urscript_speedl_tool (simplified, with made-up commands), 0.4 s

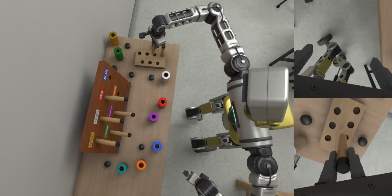R 42 1027 563, -7 100 3, -48 -6 87, 21. L 236 1046 -170, 0 100 0, -81 0 58, 110. Base. Camera 1228, 0 97 23, 100 0 0

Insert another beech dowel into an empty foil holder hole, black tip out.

right: speedl(in_tool([0.110, -0.123, 0.008, -0.47, 0.45, -0.15]), a=5)
right: rq_move(232)
left: speedl(in_tool([0.000, 0.000, 0.000, 0.00, 0.00, 0.00]), a=5)
left: rq_move(0)
set_base([0.000, 0.000, 0.000])
